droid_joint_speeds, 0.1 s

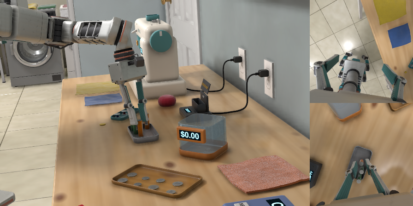R joints 77 -5 94 120 77 97 -35, 274 -660 65, -7 -20 -98, -94 34 0, 30. L joints 104 7 -88 87 -116 115 -137, 494 -26 254, 0 0 -100, 0 -100 0, 144. Torso joints 290. Camera -1028 -1422 511, 85 46 -26, 45 -89 -8

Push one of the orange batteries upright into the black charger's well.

[-0.01, 0.00, 0.01, 0.00, 0.01, 0.00, 0.00, 0.79, 0.00, 0.00, 0.00, 0.00, 0.00, 0.00, 0.00, 0.00, 0.000]
